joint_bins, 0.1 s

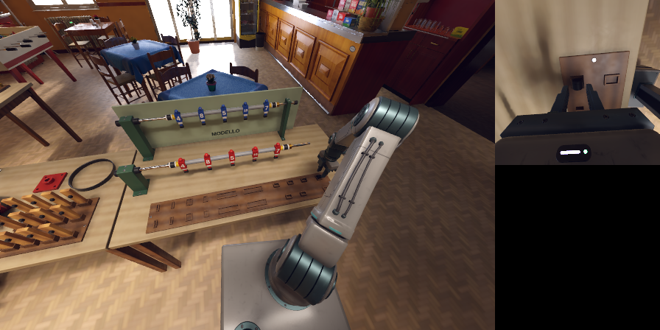R joints 41 48 10 96 -12 38 58, 511 -304 58, 0 0 -100, -99 -13 0, 33. Torso joints 537. Base. Camera 0 143 765, 65 -6 -76, -9 -100 0

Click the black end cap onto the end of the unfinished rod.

128 130 127 128 128 126 128 68 128 128 128 128
